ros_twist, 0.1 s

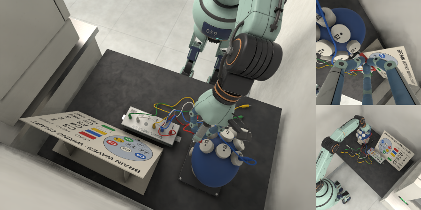R 710 68 308, 38 -13 -91, 33 -90 27, 6, tips 0 -18 147, 7 0 143, -8 0 144. Base. Camera 897 37 839, -39 -17 -91, -39 92 -1

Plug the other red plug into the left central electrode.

twist: {linear: {x: 0.006, y: 0.015, z: -0.007}, angular: {x: 0.03, y: 0.10, z: 0.04}}
gripper: {position: 0.003}
thumb: {thumb_x: 0.000, thumb_y: 0.000, thumb_z: 0.000}
index: {index_x: 0.000, index_y: 0.000, index_z: 0.000}
middle: {middle_x: 0.000, middle_y: 0.000, middle_z: 0.000}
cmd_vel: {linear: {x: 0.000, y: 0.000}, angular: {z: 0.00}}
